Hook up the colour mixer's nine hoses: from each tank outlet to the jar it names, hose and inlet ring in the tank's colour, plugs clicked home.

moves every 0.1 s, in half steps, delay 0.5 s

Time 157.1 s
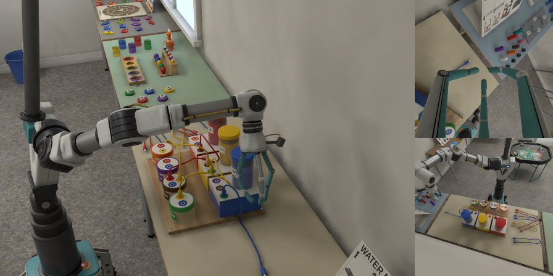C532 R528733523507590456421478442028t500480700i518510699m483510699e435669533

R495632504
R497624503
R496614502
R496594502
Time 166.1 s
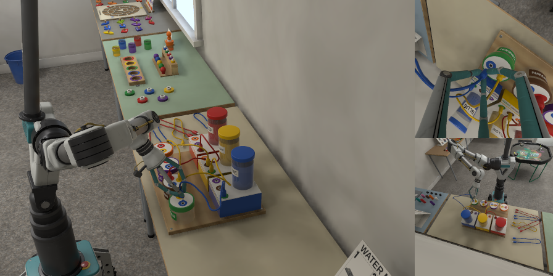C532 R465769580551585490477525594013t500487698i512507698m490505697e414670508

R498510501
R496510502
R496510502
R496510502t500517494i477487490m522488490
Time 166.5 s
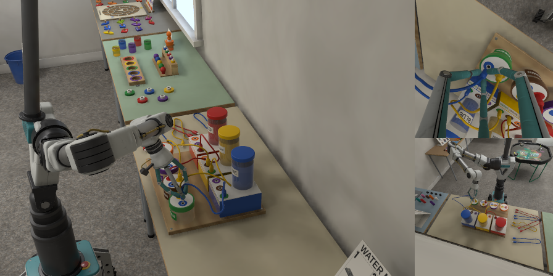C532 R466771580539592491474520595013t500487697i512507698m490505697e415673507

R498510501
R498512501t500520492i474485488m525486488
R498512501t500522491i471483486m528484486
R498514501t500524490i469483485m530483485
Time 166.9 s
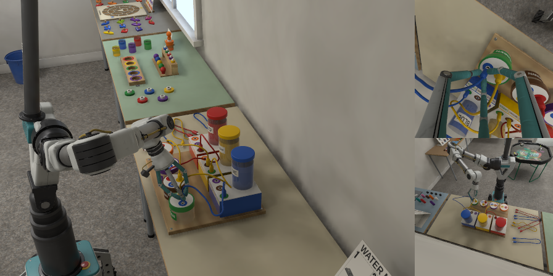C532 R466774580539592491474520595012t500488698i513507698m490505698e416673507

Rt500523491
R500508500
R500508500
hold
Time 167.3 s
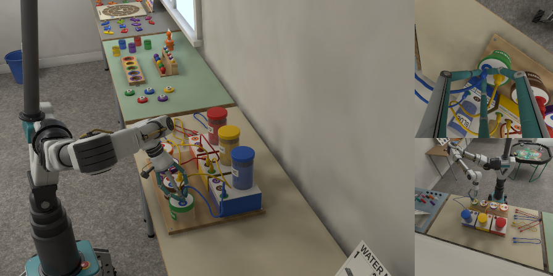C532 R466775580539592491474520594012t500488697i512507698m490505697e417674507

hold
R498502501t500521491i472483486m528484486
R498496501501500502500t500512496i482489493m517491493
R503488501504500520500t500499501i497498500m502500500
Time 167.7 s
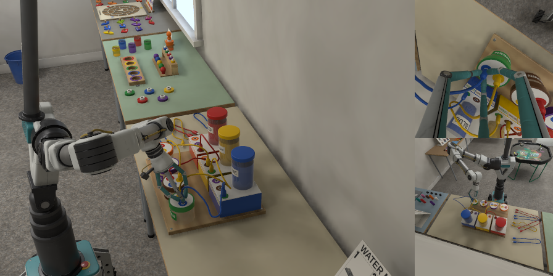C532 R465776580539592491474520594012t500489697i512507698m490505697e417674508

R508478499509500537500t500492503i505502502m494504502
R513470499513500553500t500492502i505502501m493505502
R514466498515500557500i503501501m495503501
R509472501512500545500t500500501m499501500
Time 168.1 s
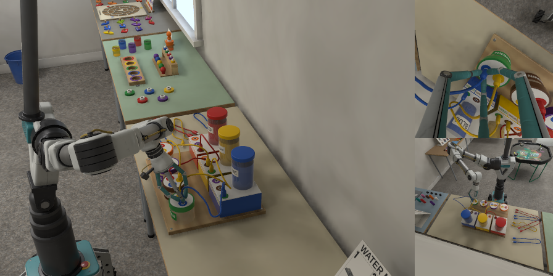C532 R465776580539592491474520594012t500489697i512507698m490505697e417674508

R505480502508500529500t500503500i498499500m503498500
Rt500505500i495498500m504497500
R498496501t500506499i495498500m504497500
Rt500506500i495498500m504497500
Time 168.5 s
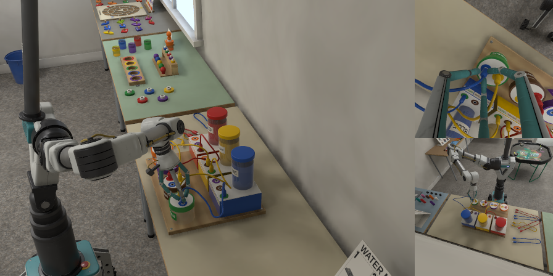C532 R466774580522597495471512595022t500482699i515509699m486508699e417677505

Rt500505500i496497500m504498500
Rt500503499i496497498m504498498
Rt500508497i489493496m510494496
Rt500506498i491495497m508496497
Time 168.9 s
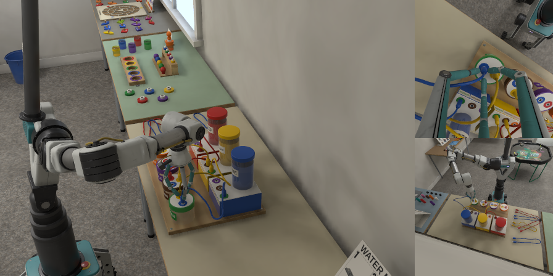C532 R466770580501600500470500595020t500483700i515508700m486508699e419679506

Rt500505498
R496502500m506497498
R497508499t500505498i493496497
R497516497
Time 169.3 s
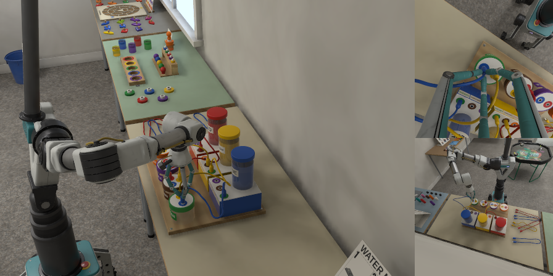C532 R466771580501600500470500595009t500489700i509506699m491505699e419680506

R497524497
R498530494
R498532494
R498530494
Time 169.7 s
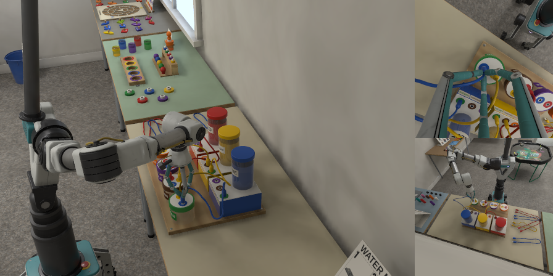C532 R466771580501600500470500595004t500491698i507504699m493504698e419680506

R498528496
hold
hold
hold
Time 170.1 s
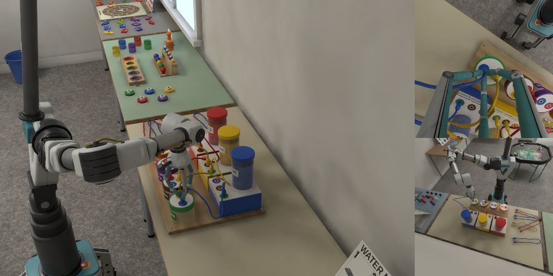C532 R466773580501600501470500595004t500491698i508505698m493504697e419680506

R499510498499500503500
R498496501
R499486503t500502500i495496499m504497500
R497480503t500497501i501500500m498501501
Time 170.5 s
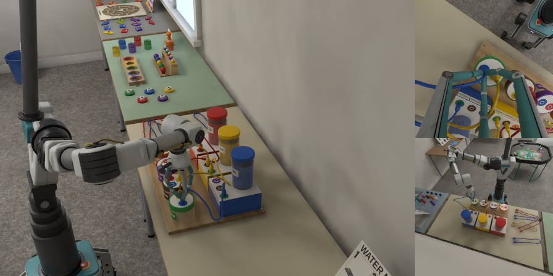C532 R466773580501600501470500595005t500491697i508505698m493505697e420681505

R497476503t500489502i509504501m490505502
R497472503t500494501i505502501m494503501
R497460503t500492501i508504501m492505501
R496444502t500491500i509505500m491505500
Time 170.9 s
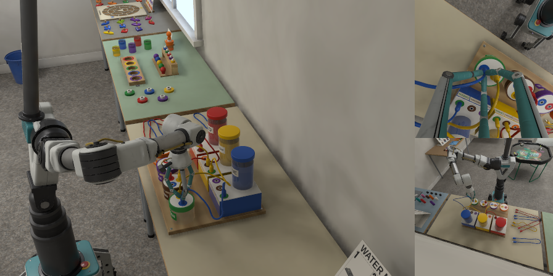C532 R466773580500600500470500595005t500491698i508505698m493505698e420681506

R496416502t500485500i513508500m487508500e486486497
R496392502t500489500
R496372502
R496360502m498501500
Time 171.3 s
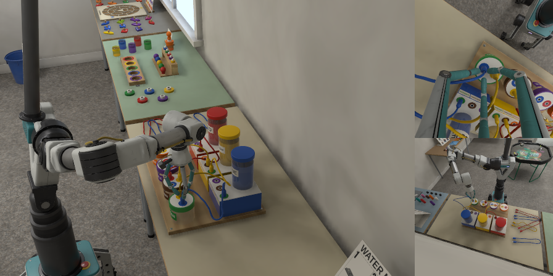C532 R466769580500600500470500595020t500483699i514508699m486508699e419679506

R496352502
R497354499498500501500t500503500i497498500m502498500e479452522
R498364484491504499500t500509500i493496500m507495500e478452524
R496382460482510499500t500502499i497498499m503498499
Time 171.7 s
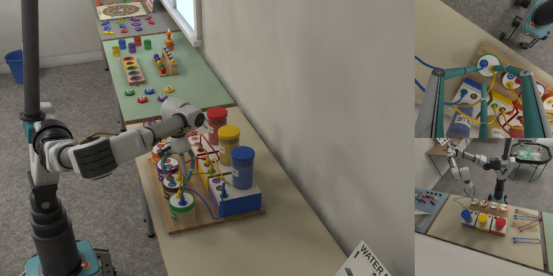C532 R466755580500600501470500595049t500469700i527515700m474516700e416676506

R497416425469520498500t500509498i489494497m511494497
R498448397457528496500t500504500i497498500m503499500
R499474383452530494500t500503501m502499501
R498484386454528493500t500499501i501500501m500500501
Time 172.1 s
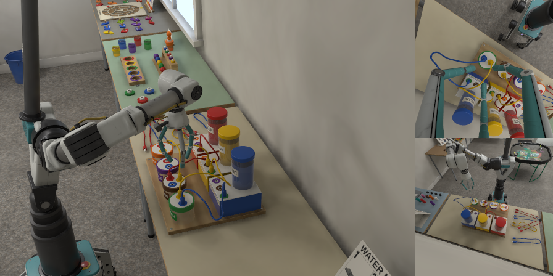C532 R466730580500600500470500595047t500470700i526515700m474515700e412667509

R497490404460522493500t500509498i488493497m512493497e482486503
R497492421467518494500t500501500i499499500m501499500
R498496444476512495500t500505499i494497499m505497499
R499496461485508495500t500496501i506503502m494503502e487488505
